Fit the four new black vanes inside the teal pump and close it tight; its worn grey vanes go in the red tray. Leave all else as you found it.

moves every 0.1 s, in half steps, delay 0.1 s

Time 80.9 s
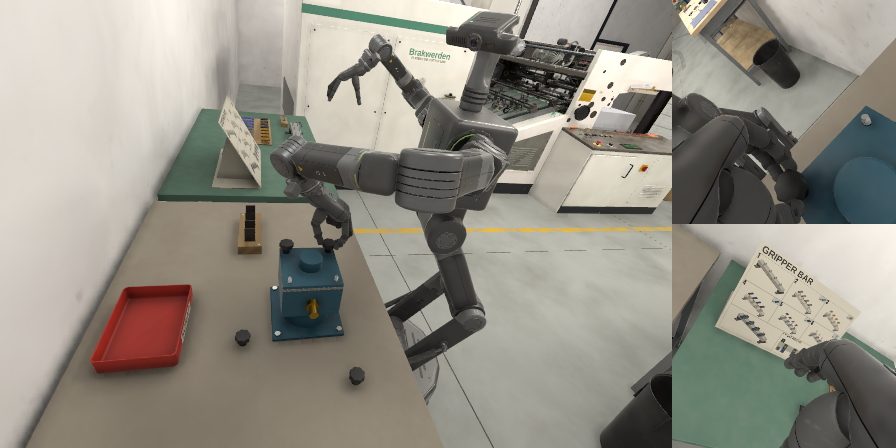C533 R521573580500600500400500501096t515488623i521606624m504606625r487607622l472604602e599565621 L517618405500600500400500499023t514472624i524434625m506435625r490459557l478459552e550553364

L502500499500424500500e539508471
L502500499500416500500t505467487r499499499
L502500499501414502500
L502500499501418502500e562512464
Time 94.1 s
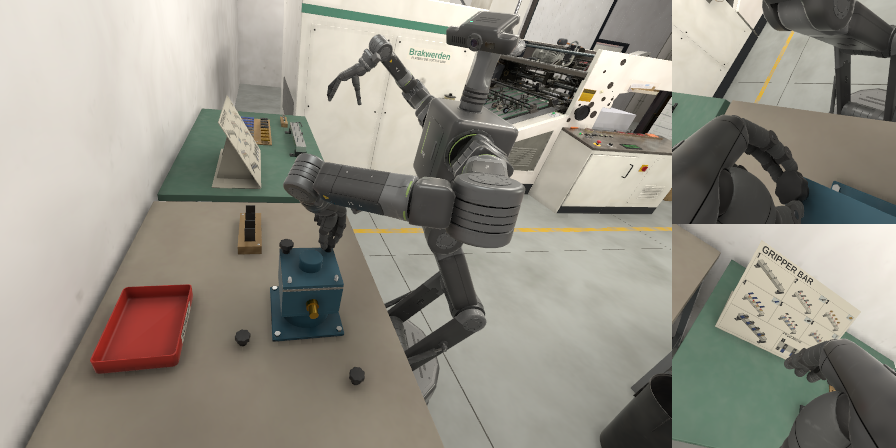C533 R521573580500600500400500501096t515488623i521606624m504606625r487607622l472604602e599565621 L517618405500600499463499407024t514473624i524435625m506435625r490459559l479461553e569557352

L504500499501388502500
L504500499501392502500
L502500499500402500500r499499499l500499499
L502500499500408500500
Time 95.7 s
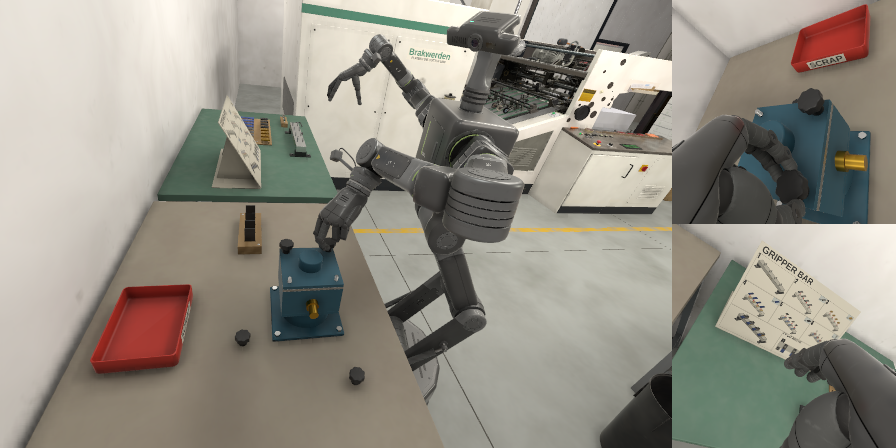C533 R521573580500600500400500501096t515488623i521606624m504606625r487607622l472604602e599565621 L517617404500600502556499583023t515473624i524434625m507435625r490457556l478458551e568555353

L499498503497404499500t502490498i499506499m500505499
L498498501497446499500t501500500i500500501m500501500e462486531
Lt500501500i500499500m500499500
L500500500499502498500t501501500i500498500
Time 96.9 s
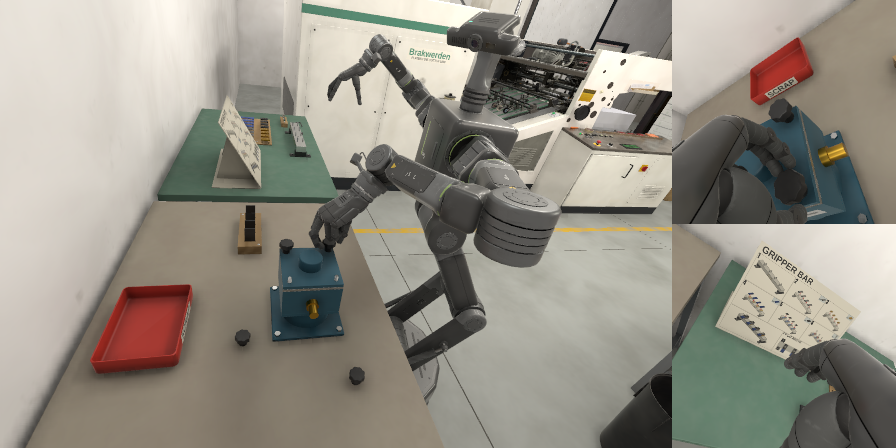C533 R522572580500600500400500501096t515488623i521606624m504606625r487607622l472604602e599565621 L518617405501600500594499533035t515478624i524428626m507428625r490458558l478459553e581560348

L497498499500588500500t500501501r500502504l501502504
L497498499502588499500r500501503l501501503
L497500499502586499500r500501503
L497500499503586501500l501500502
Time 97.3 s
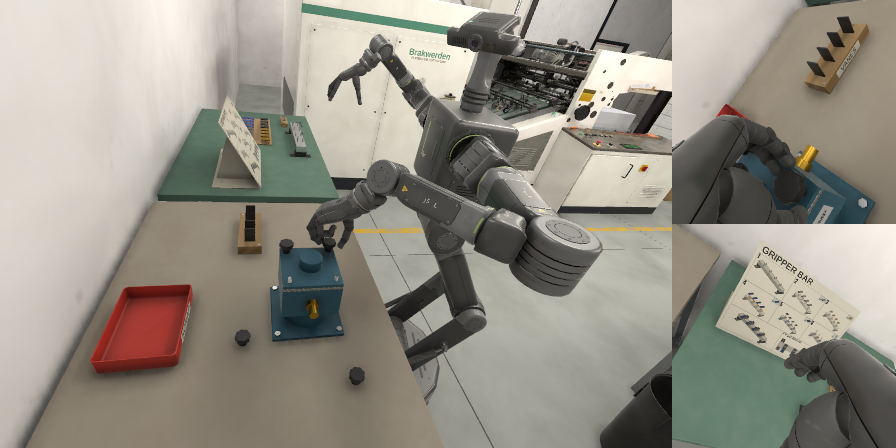C533 R522572580500600500400500501096t515488623i521606624m504606625r487607622l472604602e599565621 L518617404501600500594499467037t515479625i524428626m507428625r490460563l478461558e598569345

L497500499501586502500r500500502
L497498499500586500500
L498498501500588500500r500499501
L498500501500596500500
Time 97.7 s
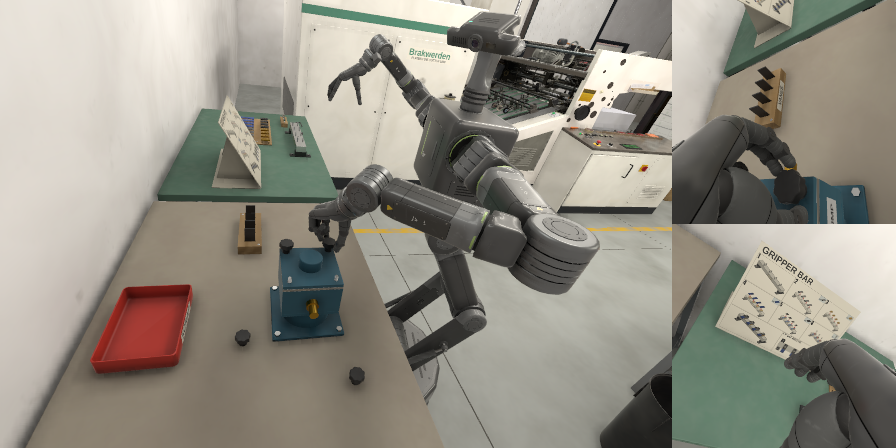C533 R522572579500600500400500501096t515488623i521606624m504606625r487607622l472604602e599565621 L518617404501600500557499418037t515479625i524428626m507428625r490461565l479461559e597568345

L498500501500604500500e419460515
L498498501500610500500
L498498501500616500500
L499500503500618500500
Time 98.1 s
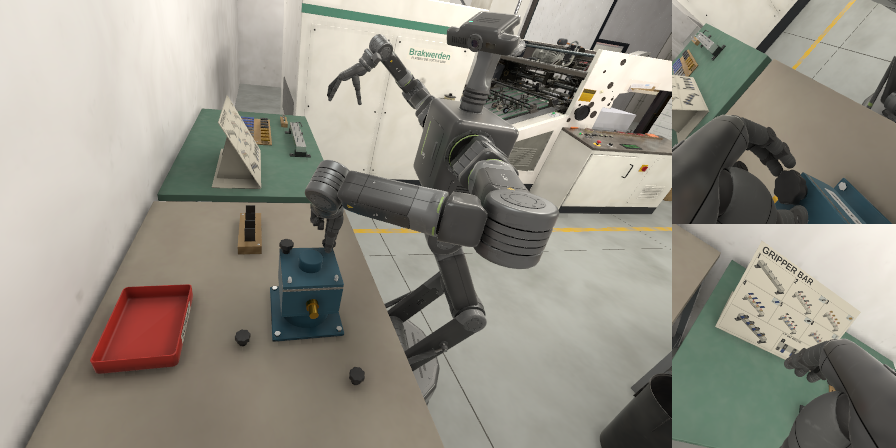C533 R521572579500600500400500501096t515488623i521606624m504606625r487607622l472604602e599565621 L517617404500600499482499402037t515479625i524428626m507428625r490460566l479461559e580561348

L499500503500618500500e401474546
L500500500500618500500
L500500500500618500500t500498500i500501500e425474549
L502500499498618501500t500494500i500506500m500505501
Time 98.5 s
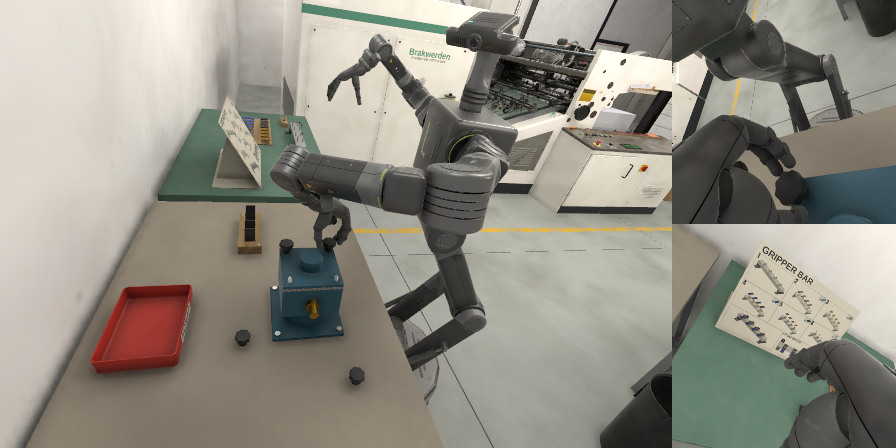C533 R521573580500600500400500501096t515488623i521606624m504606625r487607622l472604602e599565621 L517618404500600501412500452036t515479625i524428626m507428625r490460566l479461559e560556357

L502498499498618501500t500494500e449476543
L500498500500588500500t500494500i500506500m500505500
L500498500500540500500t500499500i500506500m500506500
Li499502499m500504499
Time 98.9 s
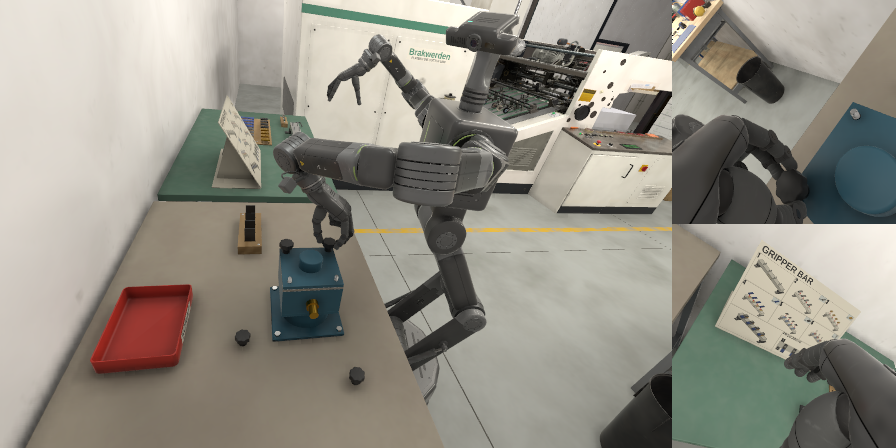C533 R521573580500600500400500501096t515488623i521606624m504606625r487607622l472604602e599565621 L517617405500600501402500521027t516474625i524433626m507433626r490460566l479461559e549551365

L501500497498500501500t500490497i499505498m500504498r500500499l500500499
Lt501480494i498508497m499506497r500500497l500500497
L499500498500500500500t501478494i499509498m499507497
Lt501483495i499508498m500506498r500500497l501500497
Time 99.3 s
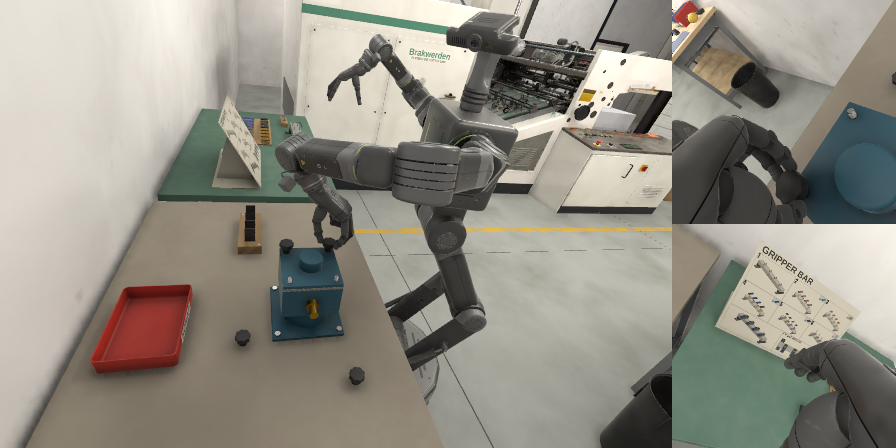C533 R521573580500600500400500501096t515488623i521606624m504606625r487607622l472604602e599565621 L517617405500600500403500523024t516473624i524434625m506435625r490460564l479461558e548551366

L502498499500488500500r500500497
L502498499500446500500l501499498
L501500497500404500500t501484496r500500497l500499498e535510470
L501498497501386502500
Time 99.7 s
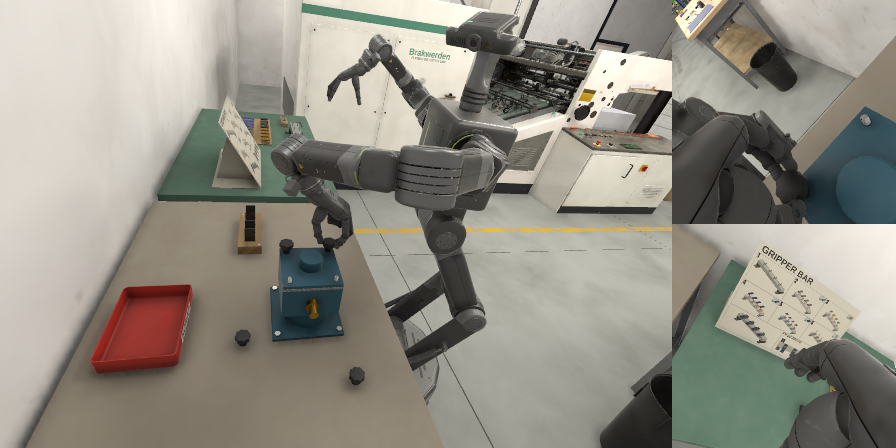C533 R521573580500600500400500501096t515488623i521606624m504606625r487607622l472604602e599565621 L517618405500600499400500496024t515473624i524434625m507434625r490460561l479460555e550552364

L501498497501382502500t502483495m499507497r500499497l500500498e565512454
L502498499502382499500t502480494i498510497m499508496l500499498
L502498499500382500500t503478493i498511497m499510496
L502498499501380502500t504477493r500499499l500499499
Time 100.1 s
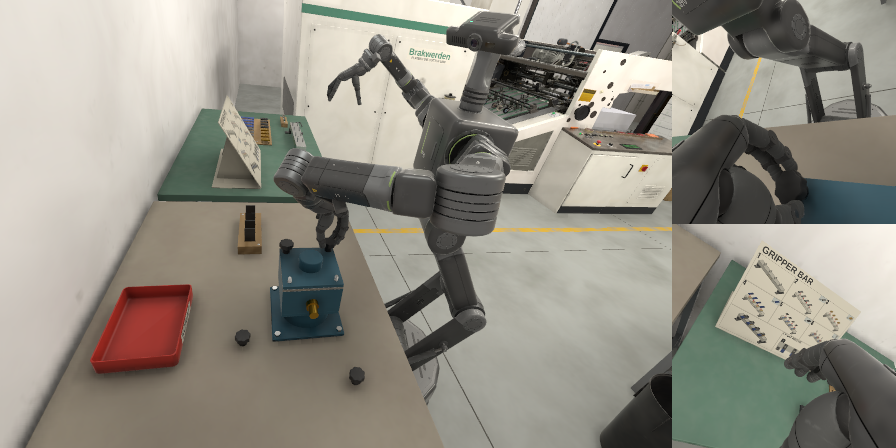C533 R521573580500600500400500501096t515488623i521606624m504606625r487607622l472604602e599565621 L517617404501600499440500420024t514473624i524434625m506434625r490459557l479459552e563555355

L502498499501384502500l500499499
L502498499501388502500r499499499
L502498499501392502500
L501498502501400502500
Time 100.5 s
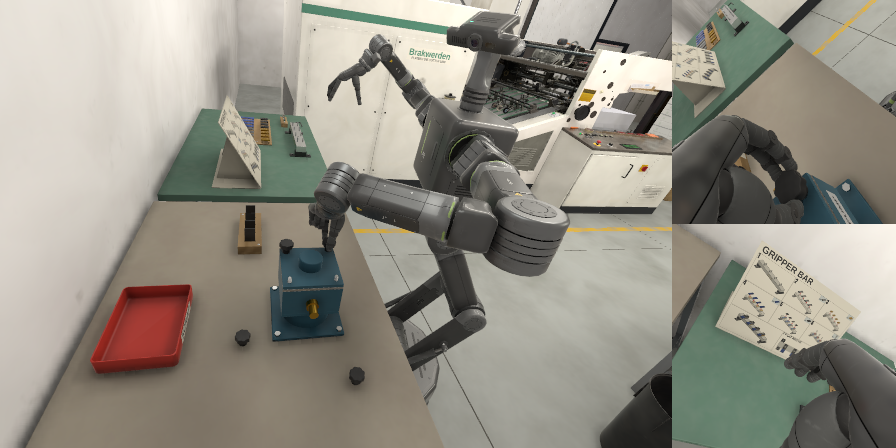C533 R521573580500600500400500501096t515488623i521606624m504606625r487607622l472604602e599565621 L517617404501600500521499402024t514472624i524434625m505434625r490458556l478458551e585563347

L501498502500408500500r500499499
L501498502500412500500
L501500502498414501500
L501498502498416501500e511510503
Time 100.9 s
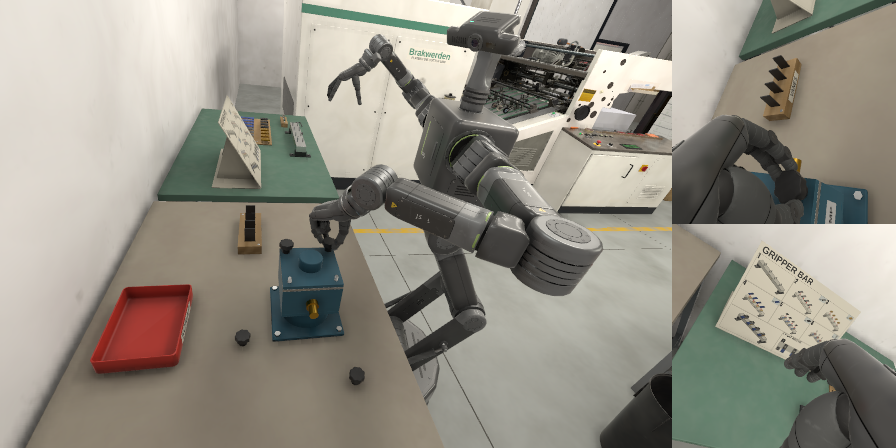C533 R521572579500600500400500501096t515488623i521606624m504606625r487607622l472604602e599565621 L517617404501600501579500438023t513472624i524434625m505434625r490457556l478458551e599569345

L500498500498416501500
L500498500498414501500
L500498500498412501500
Re500498500 L500500500497408499500e413452511
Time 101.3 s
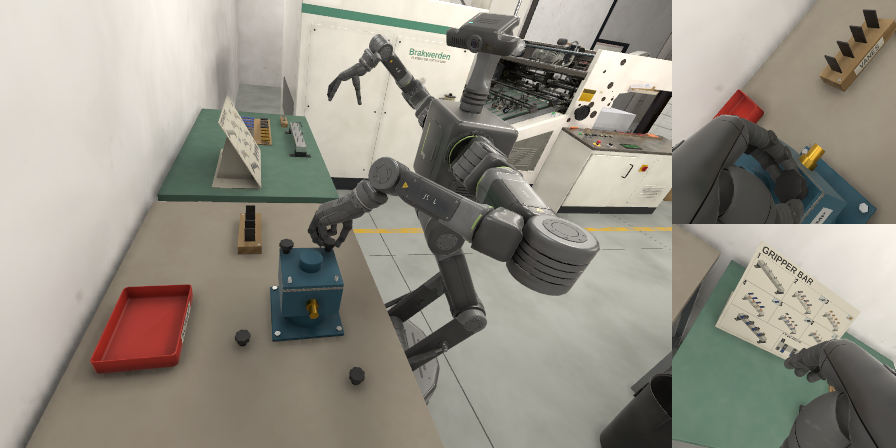C533 R521572580500600500400500501096t515488623i521606624m504606625r487607622l472604602e599565621 L517617404500600501600500498023t514472624i524434626m505434625r490457556l478458551e597569345

L498500501497404499500
L500498500497398499500t506479493i498513496
L500498500497390499500t505480494i498511497m500509497
L498500501497384499500t504479493i498513496m500510496
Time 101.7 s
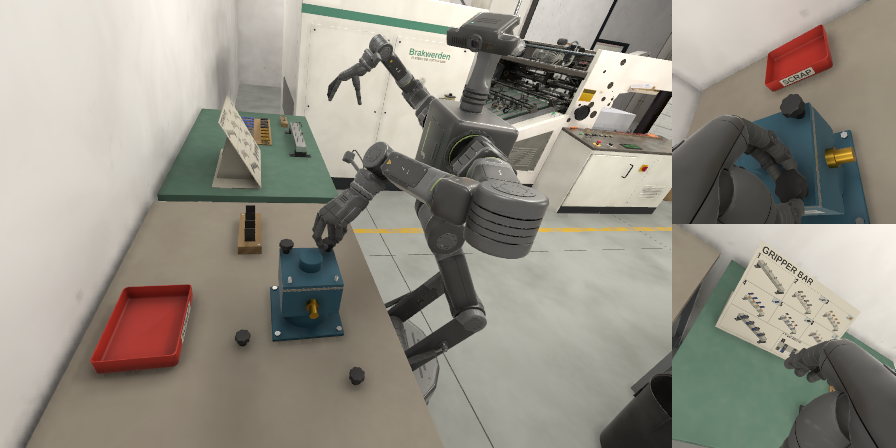C533 R521573580500600500400500501096t515488623i521606624m504606625r487607622l472604602e599565621 L517617404500600502576499565023t515472624i524434626m505434625r490457556l478458551e576558349

L498498501497382499500e389464566
L500498500497400499500t503478493
L500494500497444499500m500509497e460486532
L499490498
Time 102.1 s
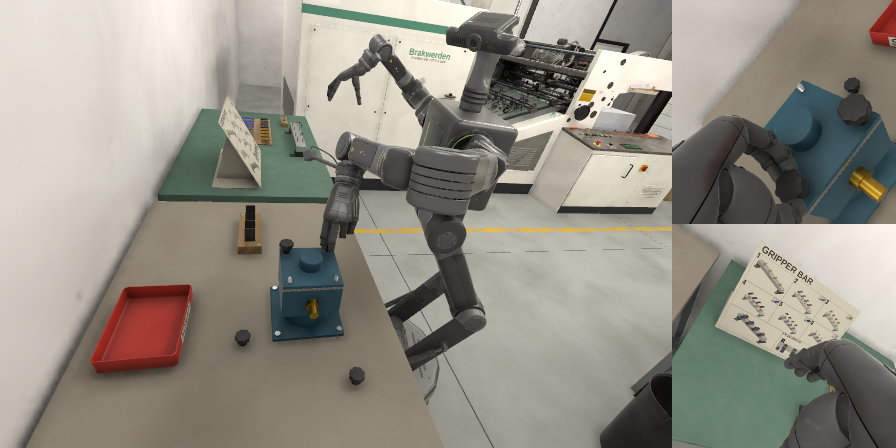C533 R521573580500600500400500501096t515488623i521606624m504606625r487607622l472604602e599565621 L517617405499600501509499600023t516472624i524434625m505435625r490457556l478458551e554551361

L501482497t503480494i498512497m500508497r500499500e503478503
L502476499t502485496i498509498m501506498e505476503
L500474500e505478503
L500478500i499510497e505480503
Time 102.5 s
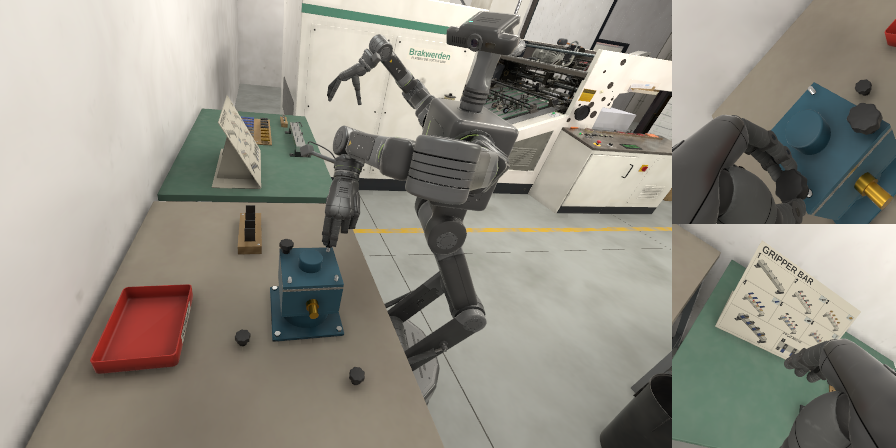C533 R521573580500600500400500501096t515488623i521606624m504606625r487607622l472604602e599565621 L517613405500600500506500600024t516473624i524433626m506434625r490457556l478458551e553548363

L499488498
hold
hold
hold
hold
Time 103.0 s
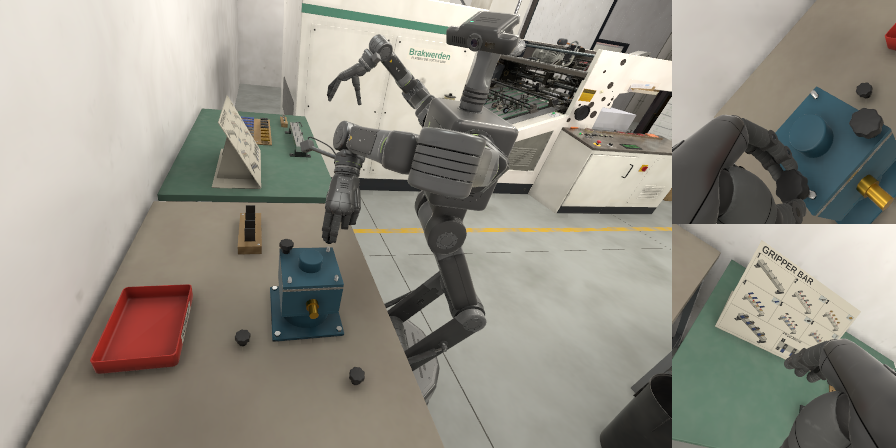C533 R521573580500600500400500501096t515488623i521606624m504606625r487607622l472604602e599565621 L517611404500600500507500600024t516473625i524434626m507434625r490457556l478458551e554545363

hold
hold
L499500498
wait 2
L484486501500504500500
L463472503500510500500
L433460508500522500500
L404460514500530500500
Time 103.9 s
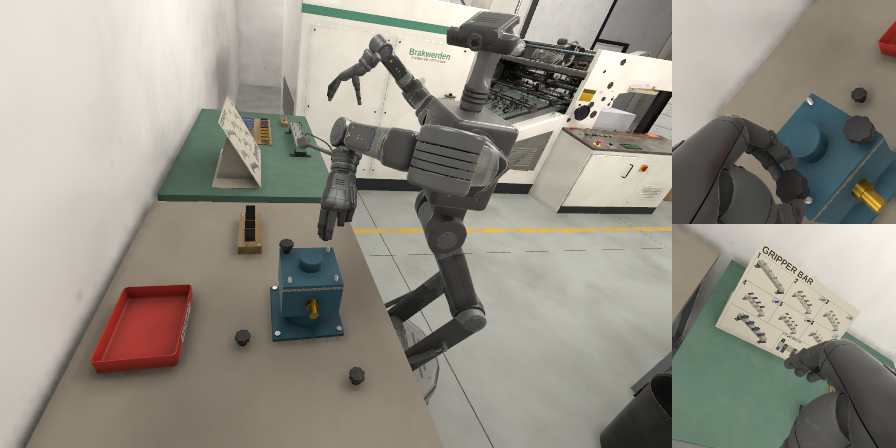C533 R521573580500600500400500501096t515488623i521606624m504606625r487607622l472604602e599565621 L514609405500600500510500599024t516473625i524434626m507434625r490457556l478458551e553544364

L383492516500536500500t501483495e463488537
L371534517500540500500t501481494i498511497m499508497
L367572517500542500500t501479494i498512497m499509497
L373598515501540502500t502478493i498512496
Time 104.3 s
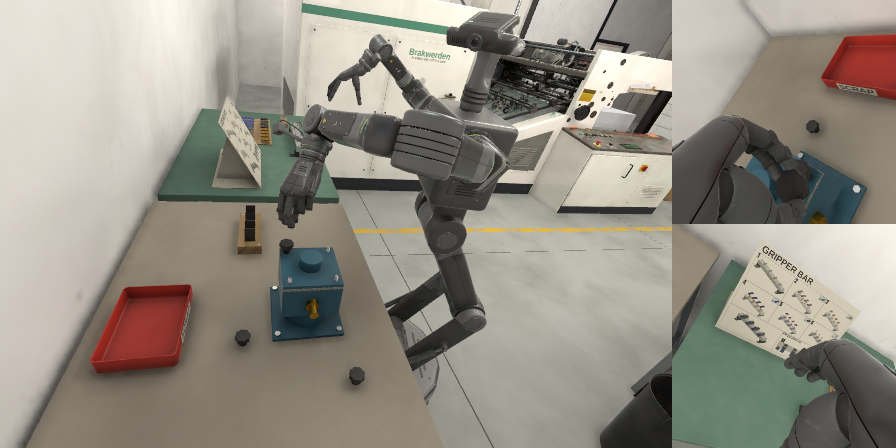C533 R521573580500600500400500501096t515488623i521606624m504606625r487607622l472604602e599565621 L490607408501600500535499594024t515473624i524434626m506434625r490457556l478458551e546542371

L399610511499534503500i498513496e450552541
L425612507499526503500e459554536
L458608505501514504500e470554526
L485606500501506504500e479552519
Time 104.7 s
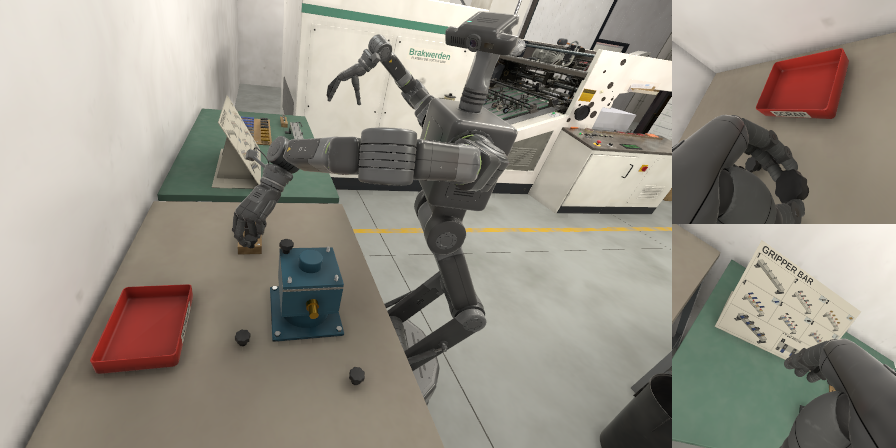C533 R521573580500600500400500501096t515488623i521606624m504606625r487607622l472604602e599565621 L467629411502600499557500582023t515472624i524434625m506434625r490457556l478458551e535554380

L499600498
L502588499
L504564499
L504538499t503481495i498511497m500508497
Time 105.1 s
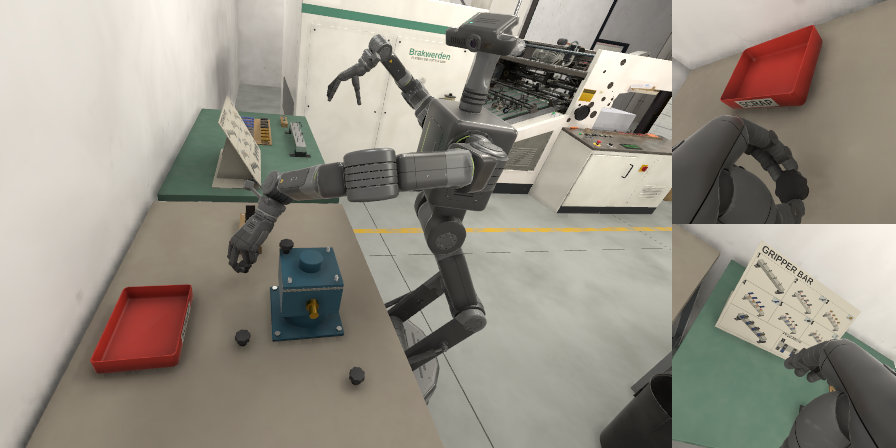C533 R521573580500600500400500501096t515488623i521606624m504606625r487607622l472604602e599565621 L465651412500600499559500581023t515472624i524434625m506434625r490457556l478458551e530565384

L502518499t503484495i498510497m500507497
L501510497t502488497i498507498m500505498
L501504497t500496499i500502499m500502499
Lt499500500i500499500m500499500
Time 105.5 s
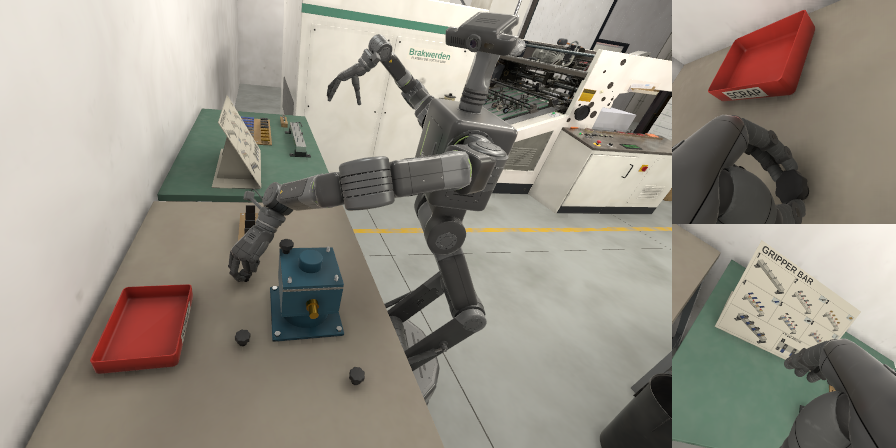C533 R521573580500600500400500501096t515488623i521606624m504606625r487607622l472604602e599565621 L465657412500600500559500581024t515473624i524434625m506435625r490457556l478458551e530568385

Lt500501500i500499500m500498500
Lt500501500i500498500m500498500
Lt500502500i500498500m500498500
Lt500505500i500495500m500495500r500501501l500501501
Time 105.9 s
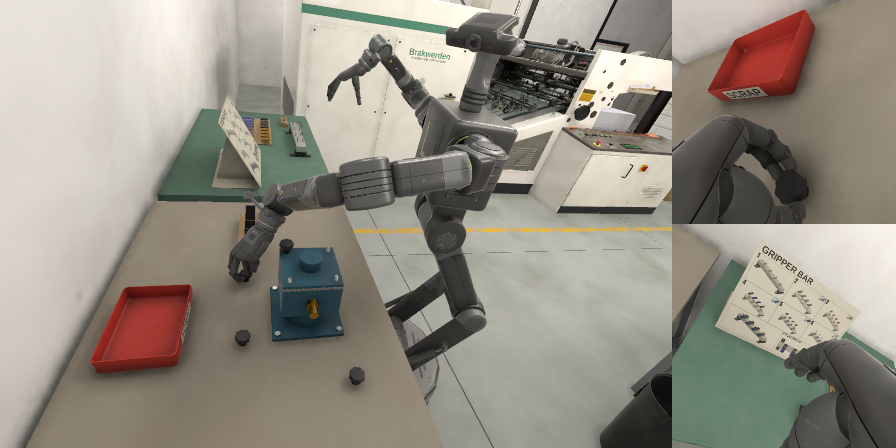C533 R521573580500600500400500501096t515488623i521606624m504606625r487607622l472604602e599565621 L465657412500600500559500581028t515475625i524432625m506432625r490457556l478458551e530569385

Lt500507500i500493500m500493500r500500503l500500503
Lt500505500r500501504l500501504
Lr500503505l501503504
Li499500500r500502506l501502505
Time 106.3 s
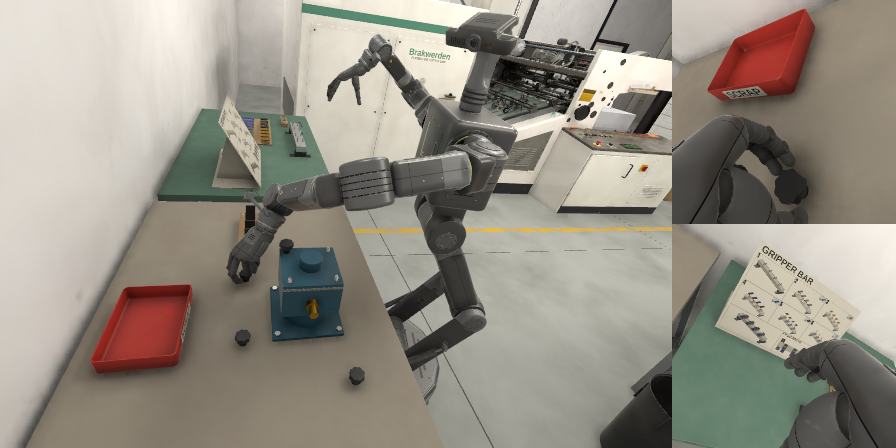C533 R521573580500600500400500501096t515488623i521606624m504606625r487607622l472604602e599565621 L465657412500600500559500581041t515481625i524425625m506426625r490457559l478459554e530569385

hold
hold
Lr500500502l500500501
hold
hold
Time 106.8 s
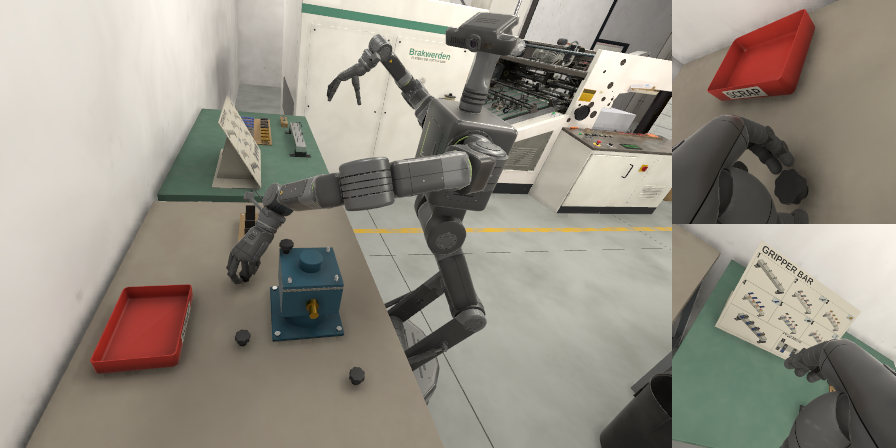C533 R521573580500600500400500501096t515488623i521606624m504606625r487607622l472604602e599565621 L465657412500600500559500581042t514482625i523425625m506425625r490460566l478461559e530569385

hold
hold
hold
L504498499
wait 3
L501488497
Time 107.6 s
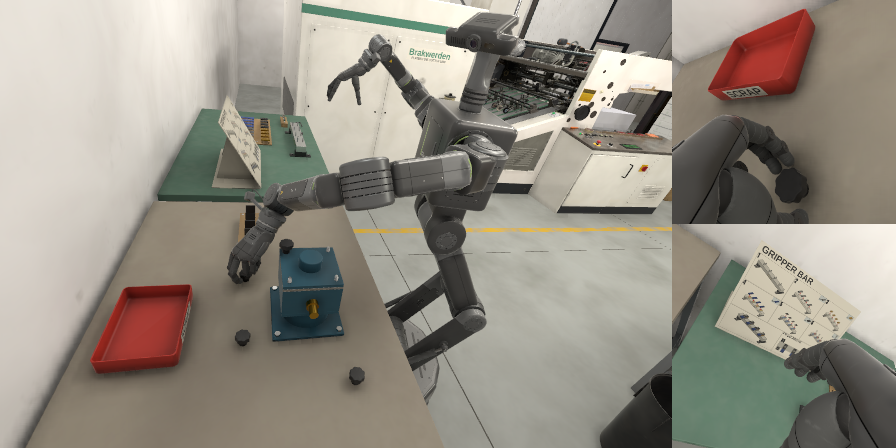C533 R521573580500600500400500501096t515488623i521606624m504606625r487607622l472604602e599565621 L465657412500600500559500581042t514482625i523425625m506425625r490460566l478461559e530569385

L501472497e503482495
L503446497500508500500e508466487
L508426498500518500500t501498500e522452470
L511406494502540499500t501499500i500501500m500501500e541440449
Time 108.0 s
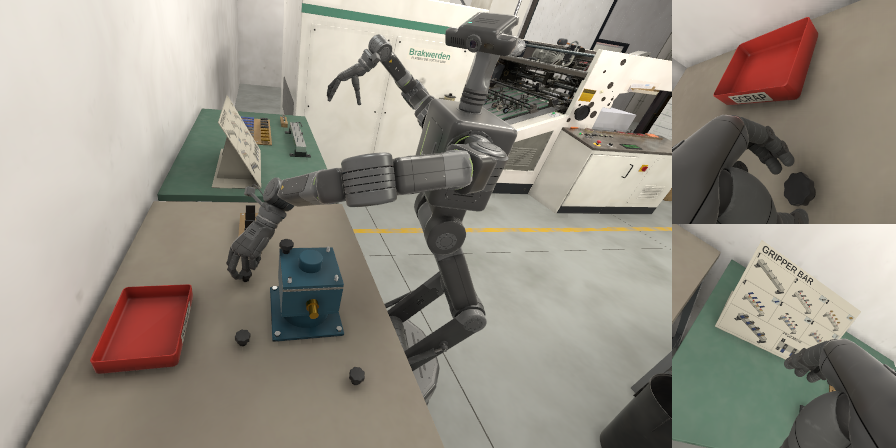C533 R521573580500600500400500501096t515488623i521606624m504606625r487607622l472604602e599565621 L465651411500600499561500579042t514482625i523425625m506425625r490460566l478461559e531565384

L518398490501562497500
L523394486500580500500
L526398488500592500500
L524410488500592500500e588474433
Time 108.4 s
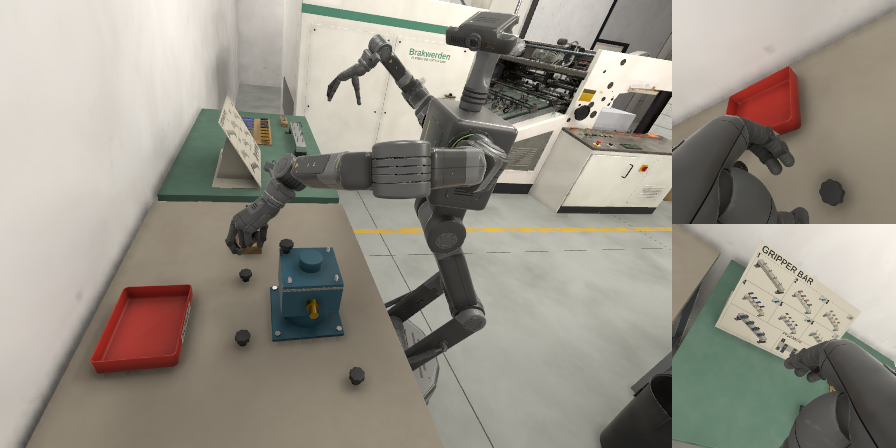C533 R521573580500600500400500501096t515488623i521606624m504606625r487607622l472604602e599565621 L468630410500600500588500547040t515481625i523426625m506426625r490460566l478461559e543553370

L522424489500584500500e571484453
L520438490500578500500e558496463
L516458491500574500500
L516470491500574500500
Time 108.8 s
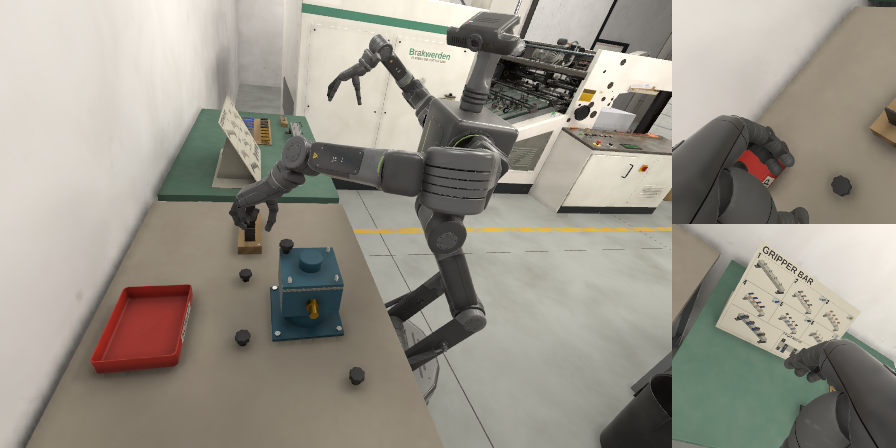C533 R521573580500600500400500501096t515488623i521606624m504606625r487607622l472604602e599565621 L473613408500600500599500485040t515481625i523426625m506426625r490460566l478461559e560550358

L518484490499576498500e514538485
L518492490500578500500e500552492
L522500489500582500500e489560497
L524498488500590500500e477546507
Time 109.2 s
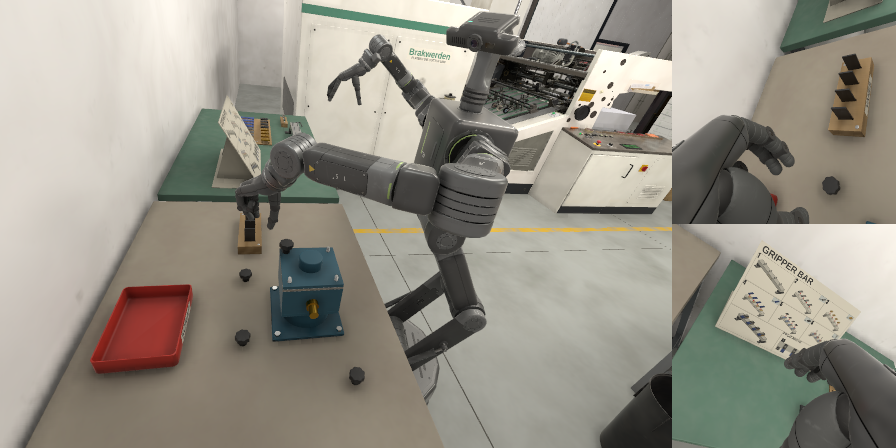C533 R521573580500600500400500501096t515488623i521606624m504606625r487607622l472604602e599565621 L477609406500600499576500435040t515481625i523426625m506426625r490460566l478461559e563557355

L523500486500600500500e460522521
L524500490500602500500
L524498490500602500500
L524500490499602498500
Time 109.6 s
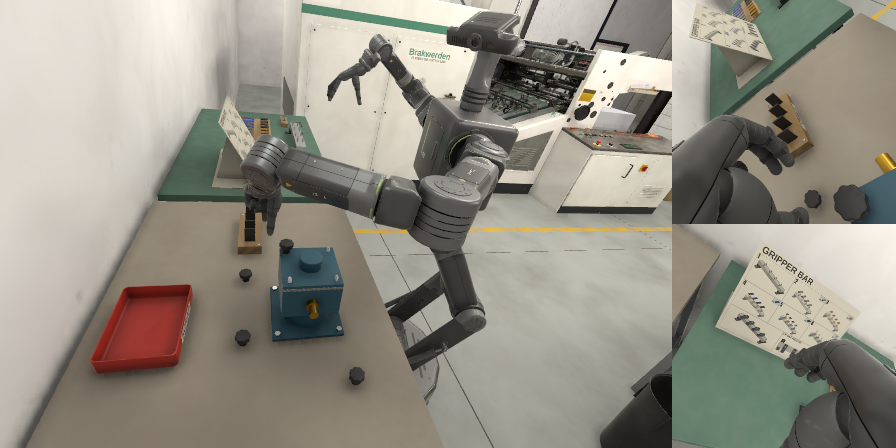C533 R521572579500600500400500501096t515488623i521606624m504606625r487607622l472604602e599564621 L482609403499600500515500401040t515481625i523426625m506426625r490460566l478461559e556563358

L524498490497602499500e440486550
L526498490498604501500e446480548
L526496488498600501500
L524498488497594499500
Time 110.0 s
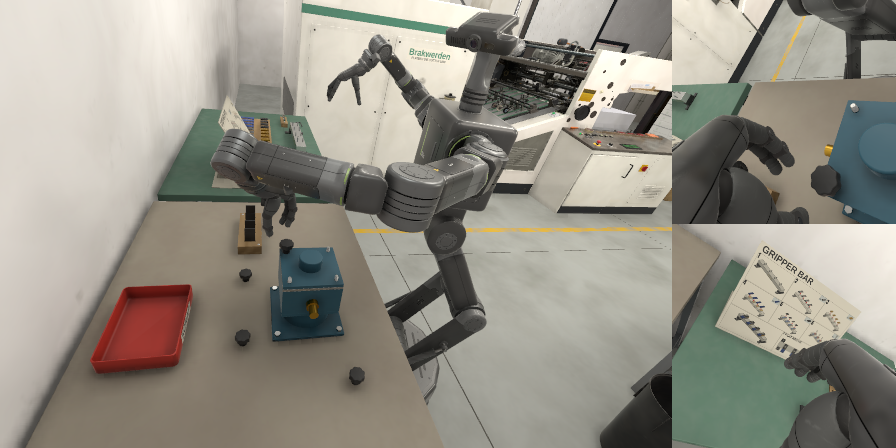C533 R521573580500600500400500501096t515488623i521606624m504606625r487607622l472604602e599565621 L487609401499600501443501418040t515481625i523426625m506426625r490460566l478461559e544562368

L522498489496588499500e476468531
L516498491496568501500e486448523
L512498492498548501500e491454518
L509508495497526499500
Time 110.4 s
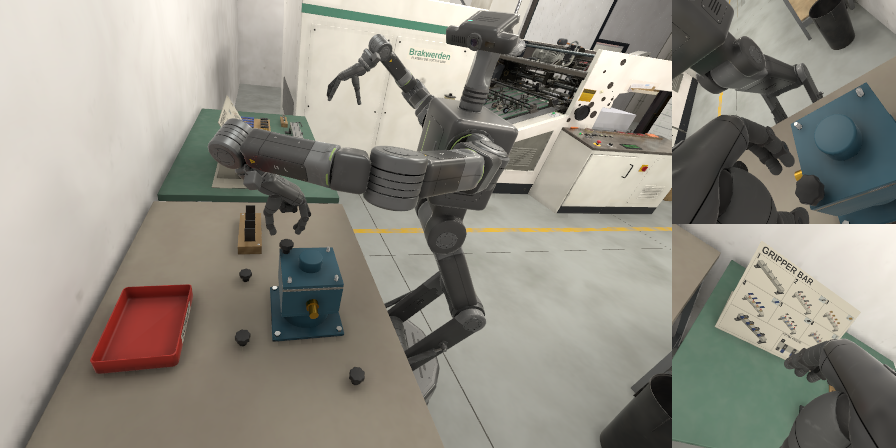C533 R521573580500600500400500501096t515488623i521606624m504606625r487607622l472604602e599564621 L491609399500600501406500467040t515481625i523426625m506426625r490460566l478461559e539557374

L504510499
L501510497500502500500
hold
hold
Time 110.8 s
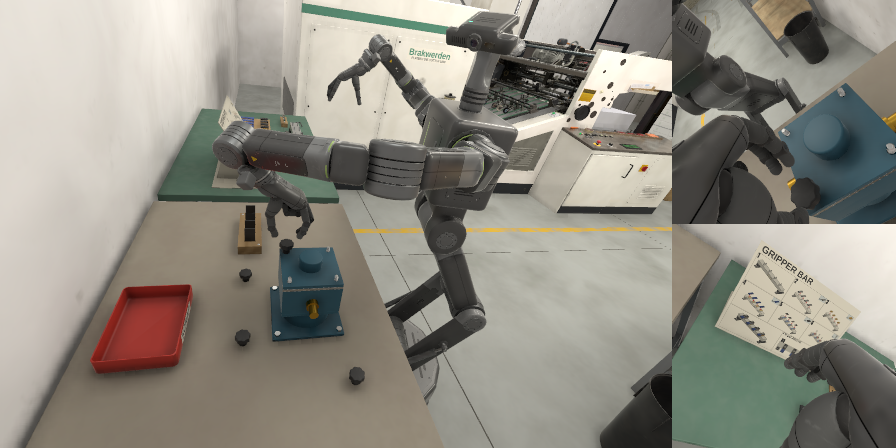C533 R521573580500600500400500501096t515488623i521606624m504606625r487607622l472604602e599565621 L492611399500600500402500478040t515481625i523426625m506426625r490460566l478461559e538555375

hold
L503510501
L503524501
L502528499498498501500
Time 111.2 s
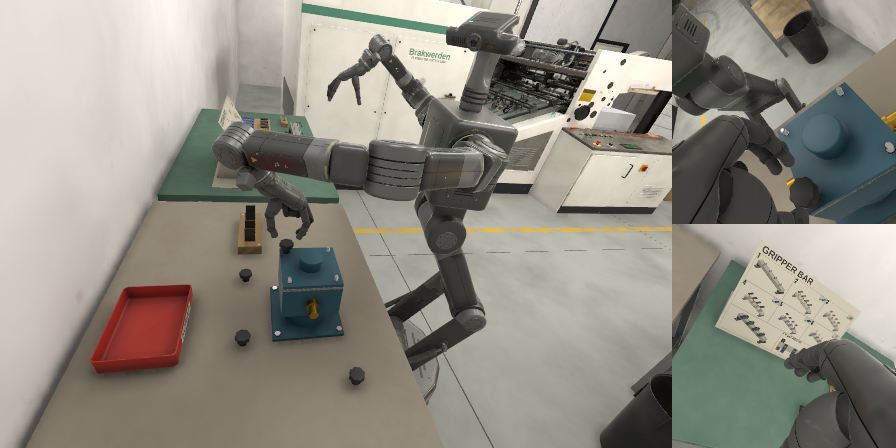C533 R521573580500600500400500501096t515488623i521606624m504606625r487607622l472604602e599565621 L492612399500600500402500478040t515481625i523426625m506426625r490460566l478461559e538555375

L501524497
L501518497
L502512499
hold
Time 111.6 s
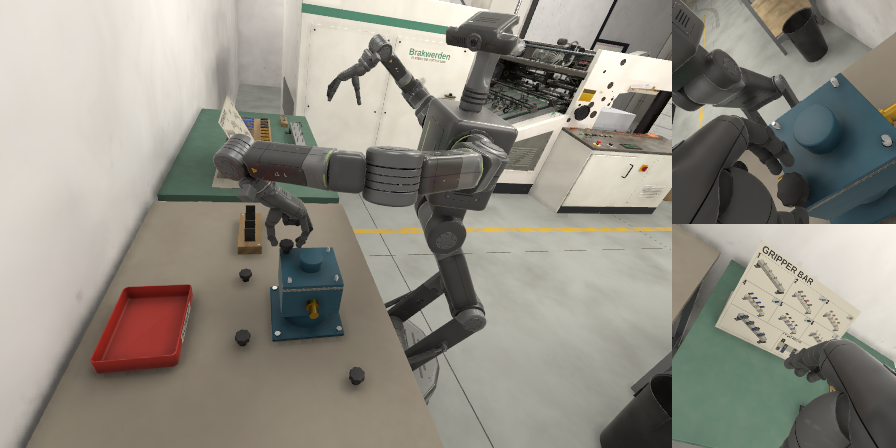C533 R521573580500600500400500501096t515488623i521606624m504606625r487607622l472604602e599565621 L492617399500600499403500478040t515481625i523426625m506426625r490460566l478461559e538558375

hold
Lt500497500i500503500m500503500
L502500499t500495500i500505500m500505500
Lt500495500i500505500m500505500
